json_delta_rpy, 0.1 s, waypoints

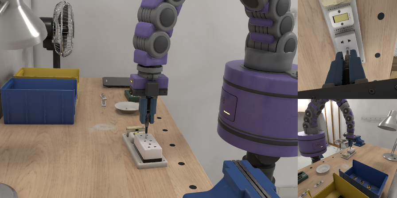R 477 211 112, 0 0 -100, -99 -11 0, 14. Base. Camera 617 1091 443, -15 -94 -29, -99 14 6

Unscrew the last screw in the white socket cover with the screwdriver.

{"arm": {"position": {"x": 2.3, "y": 1.7, "z": -4.0}, "rotation": {"roll": 0.0, "pitch": -0.1, "yaw": 49.7}, "grip": 0.04}, "base": {"forward": 0.0, "left": -0.1, "turn_left": 0.0}}
